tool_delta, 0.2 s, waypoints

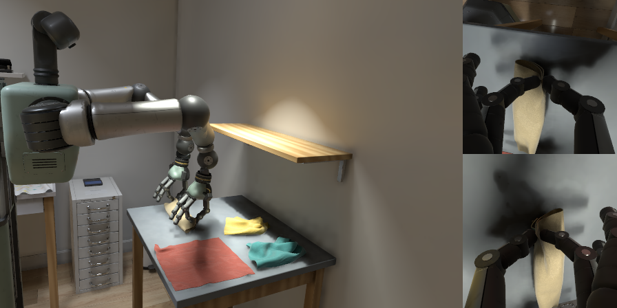R -105 518 1144, -16 98 -10, -86 -19 -48, 1, tips 0 -12 143, 23 78 145, 0 7 144, -23 78 145. L -211 517 1345, -15 98 -8, 86 17 48, 0, tips 0 11 143, 23 -78 145, 0 -7 143, -23 -78 145. Base. Camera 560, 2 22 98, 100 -7 0

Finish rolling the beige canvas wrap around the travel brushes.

R500487502503500500499t500521489i500500500m500469480r500500500 L500512503497500500499t500480489i500500500m500528483r500500500 B500500500
